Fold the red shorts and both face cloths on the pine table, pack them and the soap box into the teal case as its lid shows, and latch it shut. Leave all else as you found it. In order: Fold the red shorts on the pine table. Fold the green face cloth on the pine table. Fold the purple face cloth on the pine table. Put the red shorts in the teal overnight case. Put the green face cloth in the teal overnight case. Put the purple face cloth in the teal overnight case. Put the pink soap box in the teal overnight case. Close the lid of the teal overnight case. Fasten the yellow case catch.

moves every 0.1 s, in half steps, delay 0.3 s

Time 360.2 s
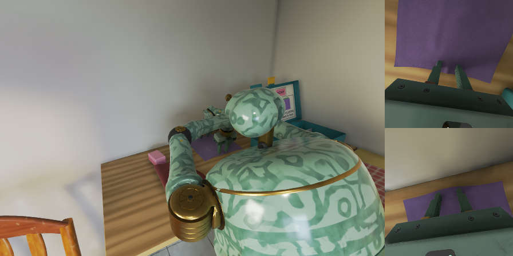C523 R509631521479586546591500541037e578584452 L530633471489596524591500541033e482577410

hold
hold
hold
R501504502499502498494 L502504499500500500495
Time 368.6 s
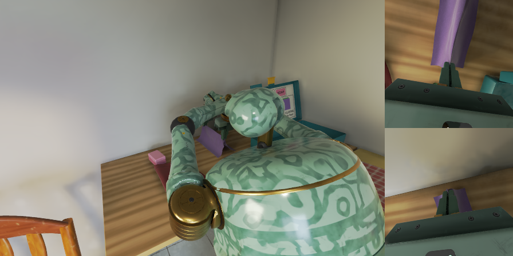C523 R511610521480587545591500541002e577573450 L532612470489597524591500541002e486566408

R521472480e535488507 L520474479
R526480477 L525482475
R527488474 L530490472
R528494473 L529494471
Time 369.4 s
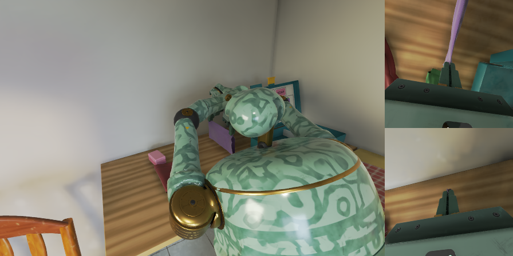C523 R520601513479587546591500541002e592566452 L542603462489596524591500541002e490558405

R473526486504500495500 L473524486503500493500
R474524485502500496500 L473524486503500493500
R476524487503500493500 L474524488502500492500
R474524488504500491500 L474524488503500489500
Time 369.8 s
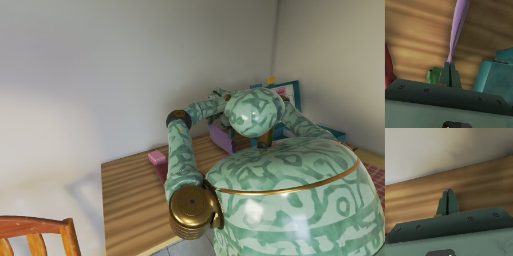C523 R518605509483587547591496541002e593566452 L539607458494596526591495541002e483559405

R474524488504500491500 L476522487504500488500
R476522487505500492500 L476522487505500490500
R476522487505500492500 L477522489505500490500
R476522487504500491500 L477522489504500488500
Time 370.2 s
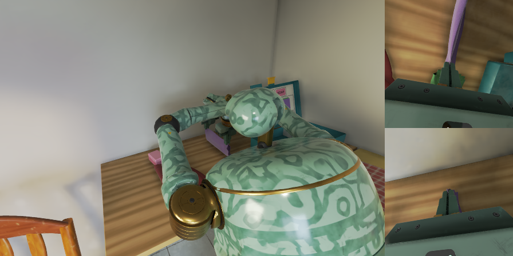C523 R512610506487586549591490541002e587568452 L533613456501596528591487540002e472563404

R476522487504500491500 L476520487503500489500
R477520489505500492500 L477520489504500491500
R478518488505500492500 L479522489505500490500
R478520488505500492500 L478520490505500490500
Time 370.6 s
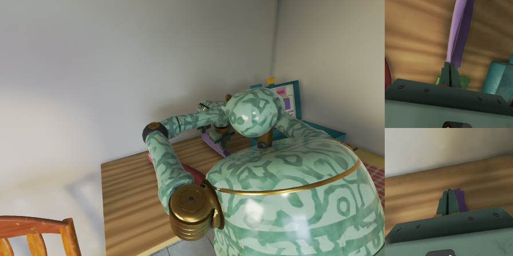C523 R507616504493586551590483540002e579569450 L528618453509594532589478540002e461568402

R478520488505500492500 L477518489504500491500
R479518489503500493500 L479518489504500491500
R480516491503498493500 L480518491505500492500
R480516491503498493500 L480518491503500493500
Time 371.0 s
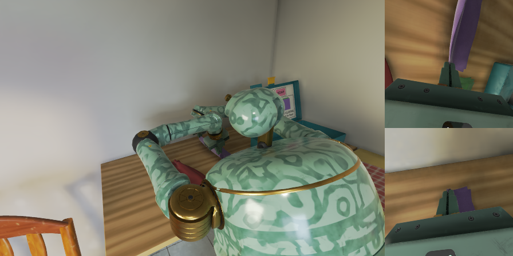C523 R502620502498584554589477539002e572571447 L523622451516592535587470539002e452574399

R482516490503500493500 L482516490502500492500
R482516490503500493500 L482514490504500491500
R482514490503500493500 L483514492505500492500e474532481
R484512489503500493500 L485514491503500493500
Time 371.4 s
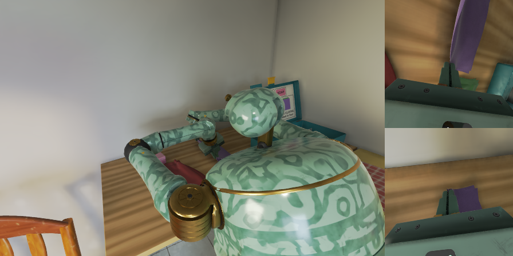C523 R498624500501583556587472540002e565574444 L519626449520591537586465538002e444580395

R486512492504500495500 L486512492503500493500
R492506495 L492506495
L499502498
R502498499
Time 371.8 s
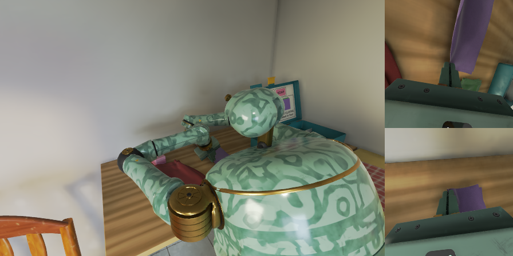C523 R494628498506582558586466539002e558577441 L515630447526588540583459537002e438586391

hold
hold
hold
R492494495498500501518 L491496494499500503519
R483492492498500504522 L482492490499500506522
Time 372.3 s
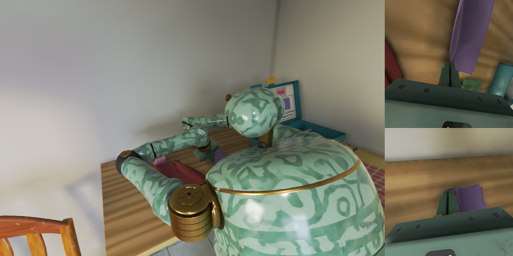C523 R493629498506581558586466538002e557578440 L514631447527587540583458537002e437588389

R478494488497500507500 L477492489496500509500
R479494489496500509500 L479494489495500510500
R483492492496500509500 L484494493494500513500
R489490493495500510505 L490492495493500516505
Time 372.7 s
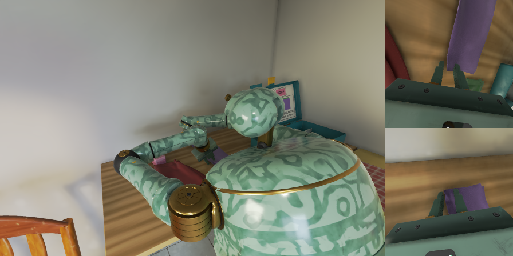C523 R490628496505582557586468539024e555578439 L511630446524588540584460537024e436587388

R494488494496500512500 L494488494493498516500
R498486497496500512500 L497484495493498516500
R501482497494500513500 L500480496493500516500
R502478496494500513504 L502478496494500513504
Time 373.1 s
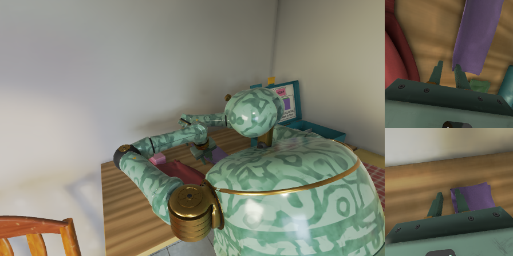C523 R487627495499584554589476540029e555578438 L508629444515592535587471539029e437582389

R502476496496500512500 L504478495494500513500
R502476496496500509500 L504476495494500513500
R505476497496500509500 L505476497496500512500
R506476499495500508500 L506478499496500509500
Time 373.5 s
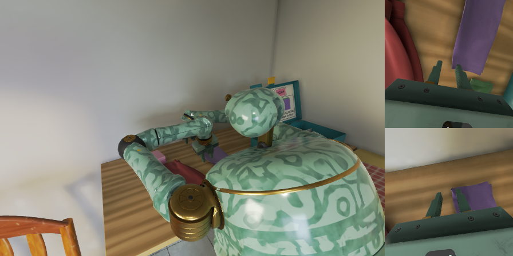C523 R487623494492586551590485540033e560575441 L508625444506595531589481540033e441574392

R503486498 L504488500497500507500
L502496499
hold
R500498500501500502500
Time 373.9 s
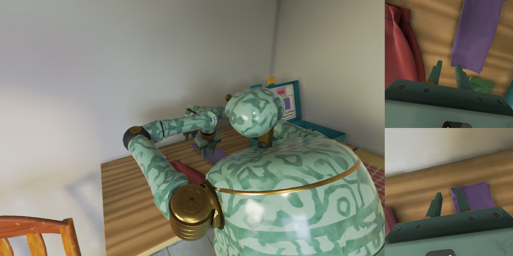C523 R488618494486586548591492541033e564573444 L509620443498596528591490541033e447567394

hold
hold
R514498501496508500500 L487496494500508500500
R528494504493516500503e510500505 L477492489499518503503
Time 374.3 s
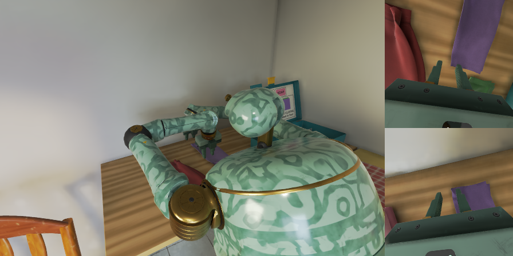C523 R488618494485586548591493541033e564573444 L509620444497596527591491541033e448566394

R535492504491520501500 L472490489499522503500
R538494505489522502500 L470492490499524503500
R540494504489524502500 L470492490500526504500
R540494504489526502500 L470492490500526504500
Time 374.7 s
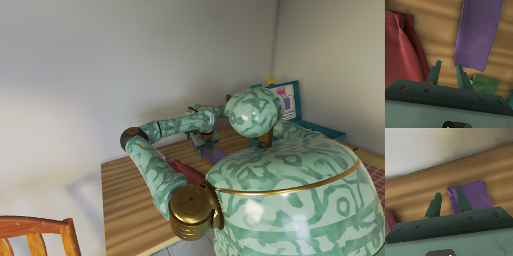C523 R492617495488588546594495534036e566572445 L506619442498596527594492533036e445567392

R540494504488526500500 L470490490500528504500
R539496502487528501500 L471492492499530506500
R537496499487528501500 L474494495499530506500
R536496497487528501500 L479494496499530503500
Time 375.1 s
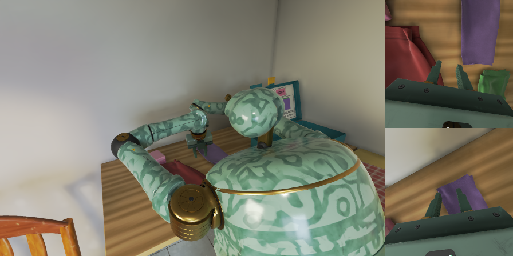C523 R500616496495591540599498516036e569571446 L499617440501596527599495514036e438570387

R532498495488530503500 L483494499500532504500
R528500492489532505500 L488496503499532506500e491522496
R528500492489532505500 L495498508499532503500
R527500490487532506500 L499500510503534501500
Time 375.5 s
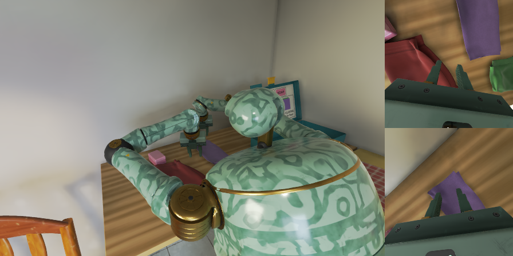C523 R508616496501595531600500495036e572570447 L494616439505596526599497490036e434573383

R523500488487532506500 L499500514504534500500
R522502486489532505500 L500498519503534498500
R522504486489532505500 L500498523503534498500
R521502485487532506500 L500500526505534497500
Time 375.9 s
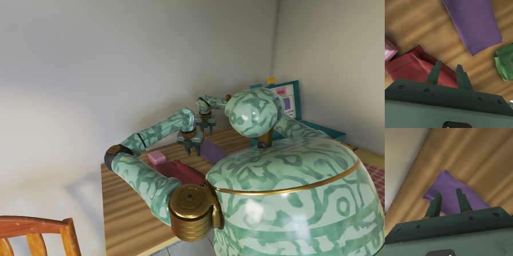C523 R514616494504598522596503471036e575569448 L493616441510596525594499465036e432578383

R521502485488532507500 L501502528505532497500
R518504484490530506500 L502502529503532498500
R517504482489530505500 L503502531503532498500
R515502482487530506500 L503502531503532498500
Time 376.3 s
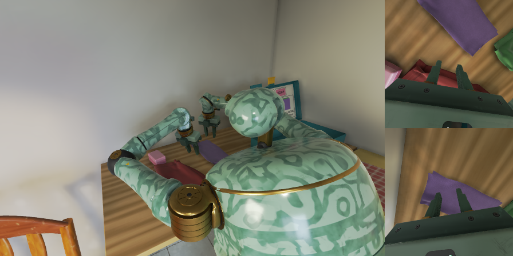C523 R518617491504599513587503451036e578570450 L492616446518595524583499444036e433584385

R516502483490528506500 L504502533504530500500
R514504484490528506500e527520509 L511506538504528500500
R511508484493528507500 L522512543502524499500
R509514485495526508500 L534518547502520499500
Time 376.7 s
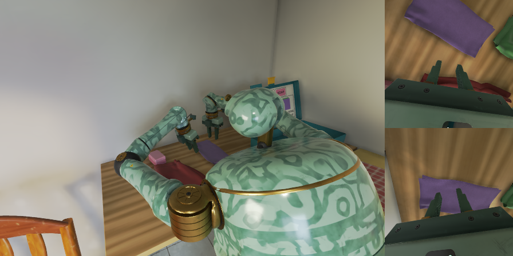C523 R521618488502600504573501432036e583571452 L492617453525594521567499426036e436588388

R508516483495524508500 L540520546503518501500
R508516483495522508500 L540520541503514501500
R508516486495522508500 L535520537500512500500
R506514487494518506500 L532516532500510500500
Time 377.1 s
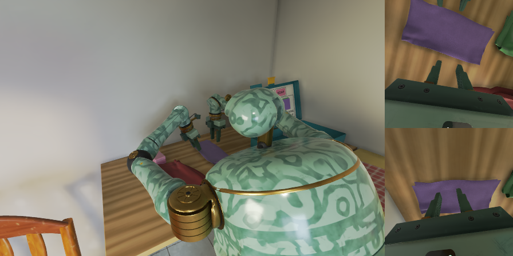C523 R524621485496600498555501417036e590576454 L498620464530594516550499413036e444592395

R504508491498510504500 L520508518
L506502506503500501500
hold
hold
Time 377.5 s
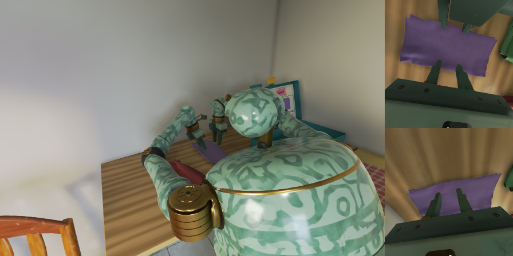C523 R525624482491599495543500410036e595580456 L505625471531594513542499409036e455593402

R502506499 L502506499
R502514499 L500512500
R502518499 L500518500
R503518498 L500520500
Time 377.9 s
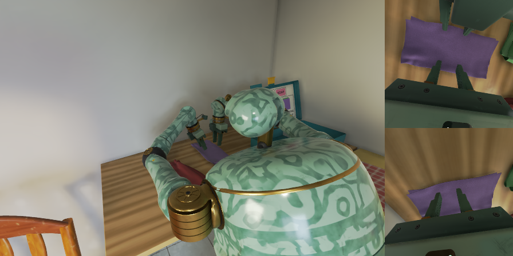C523 R525624482491599496542500409036e596581456 L505625472531594514542500409036e456594403

R503518498 L500520500
R503520498 L500520500
R502518496 L500518500
R502514499 L499514498
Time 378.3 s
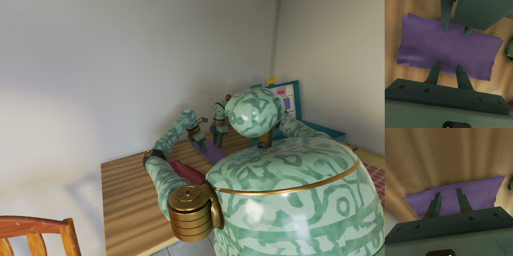C523 R526629482491599496542500409036e597583456 L505629472531594514542500409036e456596402

R502506499 L501508497
hold
hold
R500504500498500501496 L500502500500500500496
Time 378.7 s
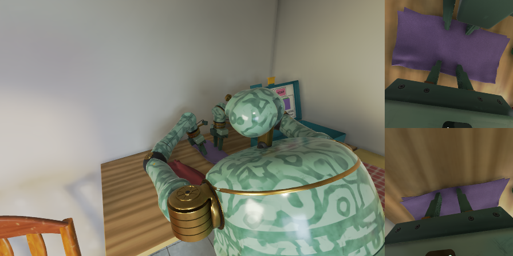C523 R526632481491599496542500409036e597585456 L505633472531594514542500409036e456599402

hold
L500504500
hold
R502506499500500500495 L500504500500500500495
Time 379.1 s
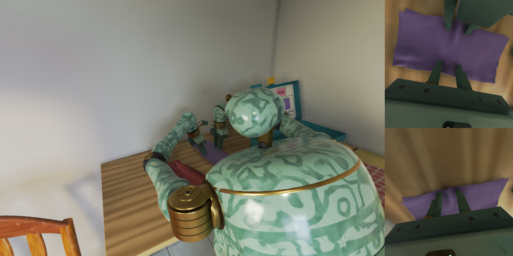C523 R526632481490599495542500409032e597585456 L505633472531594514542500409032e456599402

hold
hold
R500506500499502498495 L500506500500500500495
hold
hold
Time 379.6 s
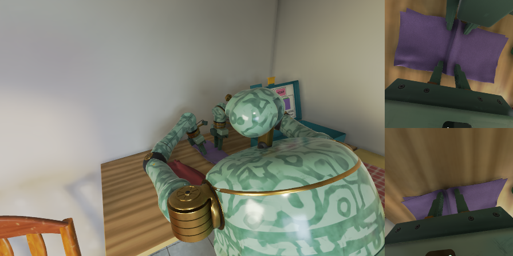C523 R526632481490599495542500409027e598586456 L505633472532594514542500409027e456599402

R500506500500500500494 L500506500499500503494
hold
hold
R500506500500500500495 L500506500500500500495
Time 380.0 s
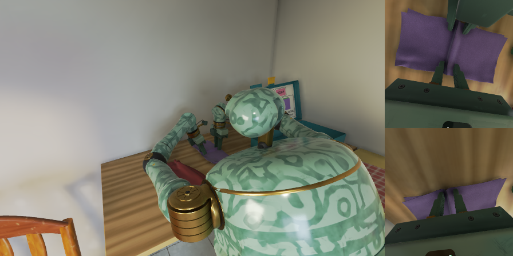C523 R526632481491599495542500409023e597585456 L505633472532594515542500409023e456599402

hold
hold
R501506502500500500494 L501506502500500500494
R501506502500500500494 L501506502500500500494
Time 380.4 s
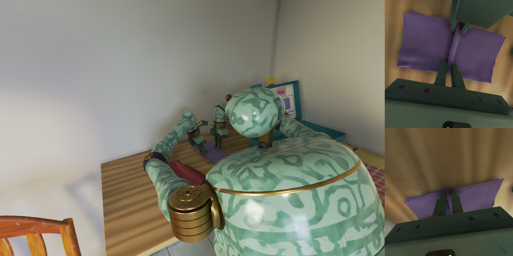C523 R526632481491599495542500409013e597586456 L505633472531594514542500409013e456599402

hold
L500506500
hold
hold
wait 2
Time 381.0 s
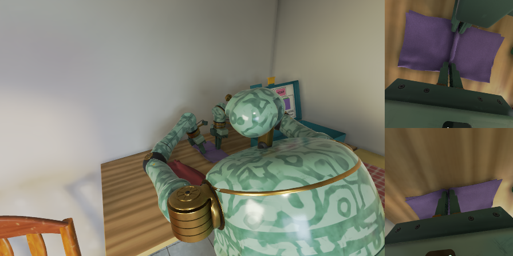C523 R526632481490599495542500409006e597586456 L505633472532594515542500409005e456599402

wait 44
R501494502 L500494500
R501482502 L500482500
R502472499500500500495 L500470500
R501464497 L501464497500500500495
R500462500 L500462500
R500462500 L500462500
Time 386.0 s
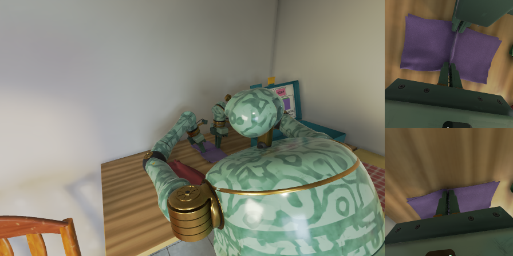C523 R526630482491599495542500409004e597584456 L505631472531594514542500409004e456598402

R500462500 L500460500
R500458500 L499458498
R498456501503500501500 L498456501504500502500
R498456504508500502500 L498456504507500503500
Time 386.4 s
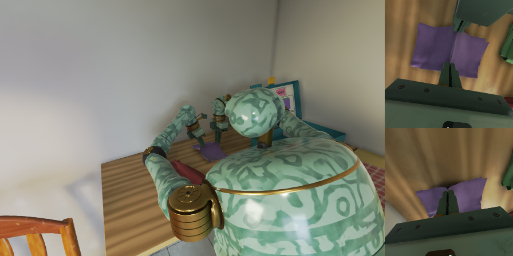C523 R526621482490599495542500409002e597580456 L505622472531594514542500409003e456593403

R497456507512500504500 L498454504510500505500
R497454507513500506500 L497454507511500507500
R496452509513500506500 L496454509513500506500
R496456512516500507500 L495456510516500507500
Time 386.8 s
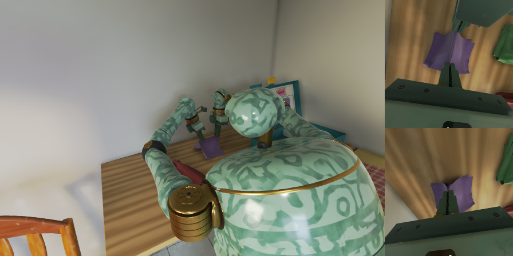C523 R526612482489599499542504409002e596574455 L504613473530594518542503409003e457587403

R492466514520500509500 L492466514520500509500
R493478516521500511500 L493478516522500510500
R493488516521500511500 L493488516522500510500
R492496517521500511500 L492496517520500509500
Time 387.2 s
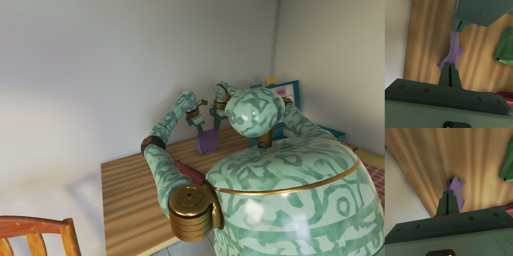C523 R524602485484598510541516410002e597569454 L503603476525593528542516410003e457582403

R491498515520500509500e510520505 L492498517520500509500
R493498516520500509500 L493498516521500508500
R493498516520500509500 L492498514520500509500
R492500514520500509500 L492498514520500509500
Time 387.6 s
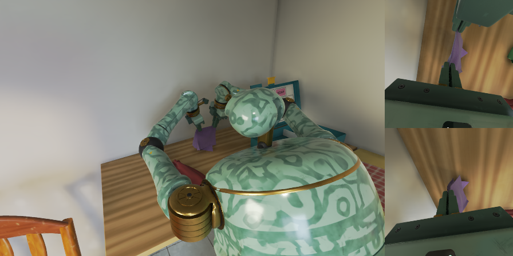C523 R523600489477594525539533414002e601570454 L501602480518589542540532414003e455582402

R492500514519500507500 L493500516519500507500
R492500514516500507500 L493502516516500507500e497522499
R494502513514500508500 L494500513516500507500
R495502510513500506500 L497500511514500508500
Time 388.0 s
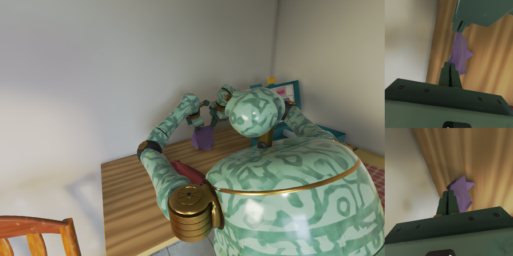C523 R521600492472588537537546419002e604574455 L500601483513584553537545419003e453585401

R497498507509500504500 L497500507
L500498500503500501500
hold
hold
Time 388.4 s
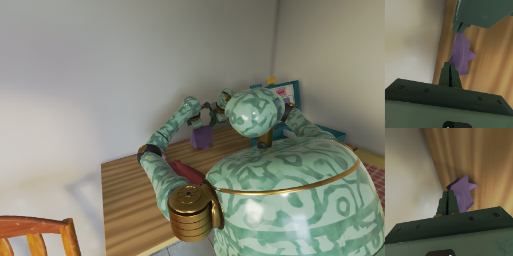C523 R520601495467582547534557425002e605576456 L499602486508578563534557425003e452589401

hold
hold
hold
hold
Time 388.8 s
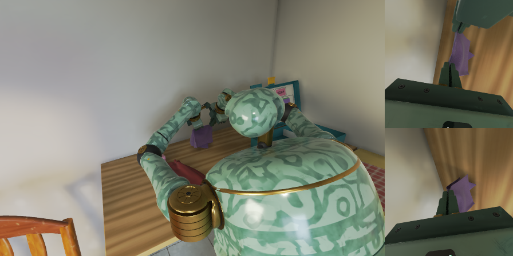C523 R520601496467581548534557426002e606576456 L498602486509577563534557425003e452589401

hold
hold
hold
hold
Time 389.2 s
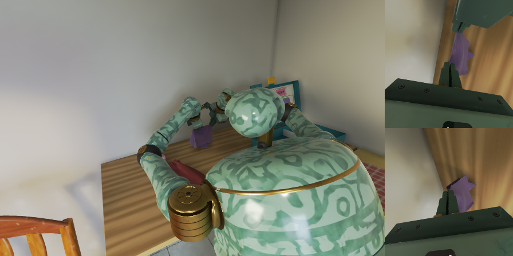C523 R520601496467582548534557426002e606576456 L498602486509577563534557425003e452589401

hold
hold
hold
hold
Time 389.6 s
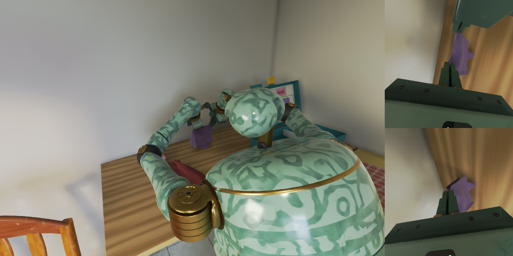C523 R520601496467582548534557426002e606576456 L498602486509577563534557425003e452589401

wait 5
R502484492493500497500 L502484492493500497500
R504468483484500493500 L502468485486500492500
R505458478480500491500 L503458477481500493500
R503460477482500490500 L504458476481500493500
R504462479483500492500 L505460478481500493500
R504464479484500493500 L504464479483500492500
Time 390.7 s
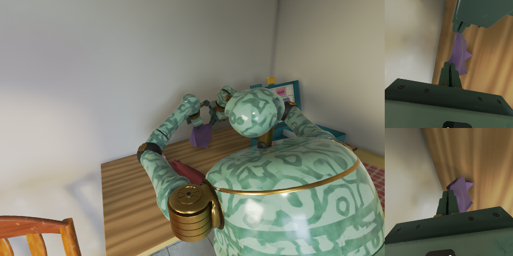C523 R520598494469585543535552422002e604573455 L499599485511580559536552423003e453586401

R504478479485500498500 L504476479487500494500
R501494478488498503500 L500488477490500499500
R499504475488498507500 L499494475491500501500
R499506472487498510500 L499492472493500500500
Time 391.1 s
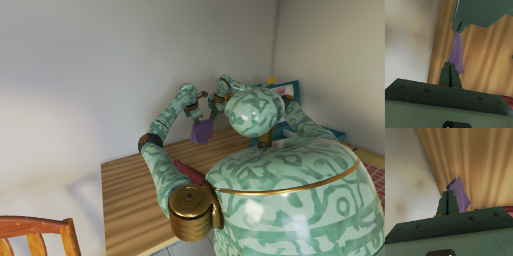C523 R521590490474592531538539416002e599565453 L499590480516587547539539416003e455577402

R499506468487496510500 L500492469490500499500
R500506465485496509500 L501492467490500499500
R500506465485498509500 L500492465490498499500
R497508464483498510500 L499492463488498500500
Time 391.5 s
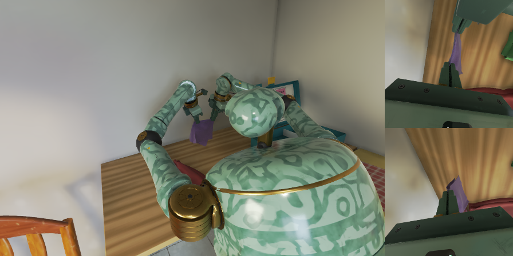C523 R520590484469593522538533414002e601567453 L499588475517589542539533414003e454575400

R498508462483496510500 L499490463487500498500
R498508462483496510500 L500490462487500498500
R497508460483496510500 L502490461488500500500
R497508460481496511500 L500490462488500500500
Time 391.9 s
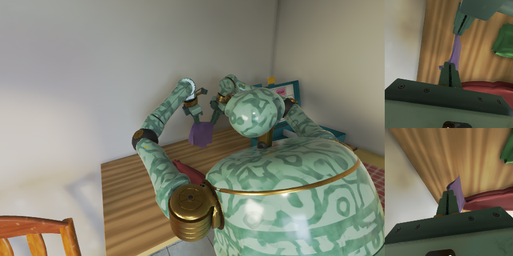C523 R520591478463592512538527411002e604571455 L499587469517592536540527413003e452571398

R497508460482498513500 L500492462487500498500
R498508462484498512500 L500492462487500498500
R498506462483496510500 L500492462488498500500
R496506463483496510500 L501490464488498500500
